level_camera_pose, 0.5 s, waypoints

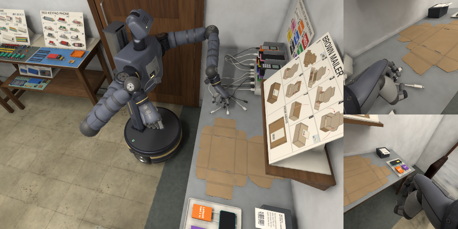R -93 764 573, 32 94 10, 30 0 -95, 13, tips 17 28 106, 17 67 108, 6 43 74, -10 40 66, -22 39 60. L 233 989 862, -18 94 -30, -86 0 51, 10, tips 18 -29 106, 18 -65 108, 6 -43 74, -10 -40 66, -21 -39 59. Base. Camera 1804, -5 77 63, 100 6 0
R477691393532594510530500405013t500500500i500500500m500500500r500500500l500500500 L558747465482594470414500551010t500500500i500500500m500500500r500500500l500500500 B500500500

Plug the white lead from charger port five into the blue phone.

Rt500499500i500501499 L551748463474594479438500578010i500499500m500499499l499500500
